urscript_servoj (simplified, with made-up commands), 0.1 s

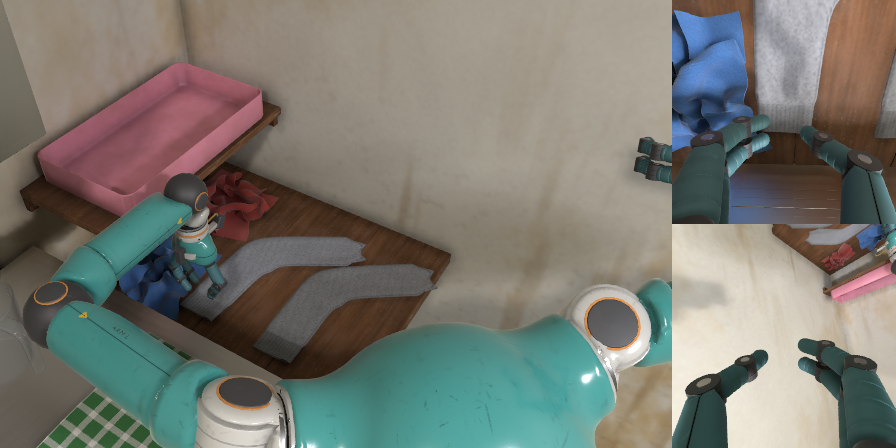R joints 131 123 -5 128 -50 111 156, 157 -322 1358, 92 3 -39, 3 99 16, 32, tips 0 -26 144, 12 23 146, -12 23 146. L joints 86 62 -65 91 -95 88 -93, 542 240 876, 2 1 -100, -77 -64 -2, 33, tips 0 27 144, 12 -24 146, -12 -24 146. Torso joints 443. Base. Camera -352 259 1848, 70 -22 -68, -29 -96 2
right: servoj([2.2836, 2.1467, -0.0839, 2.2348, -0.8774, 1.9423, 2.7217])
right: rq_move(190)
right: set_thumb([0.000, -0.026, 0.144])
right: set_index([0.012, 0.023, 0.146])
right: set_middle([-0.012, 0.023, 0.146])
left: servoj([1.4979, 1.0750, -1.1323, 1.5802, -1.6602, 1.5285, -1.6197])
left: rq_move(188)
left: set_thumb([0.000, 0.027, 0.144])
left: set_index([0.012, -0.024, 0.146])
left: set_middle([-0.012, -0.024, 0.146])
set_torso([0.443])
set_base([0.000, 0.000, 0.0000])

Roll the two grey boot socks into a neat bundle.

right: servoj([2.4663, 2.2310, -0.1639, 2.2243, -0.7637, 1.8125, 2.5287])
right: rq_move(175)
right: set_thumb([0.000, -0.029, 0.145])
right: set_index([0.012, 0.028, 0.146])
right: set_middle([-0.012, 0.028, 0.146])
left: servoj([1.5000, 1.0761, -1.1314, 1.5820, -1.6596, 1.5302, -1.6184])
left: rq_move(174)
left: set_thumb([0.000, 0.029, 0.145])
left: set_index([0.012, -0.028, 0.146])
left: set_middle([-0.012, -0.028, 0.146])
set_base([0.000, 0.000, 0.0002])
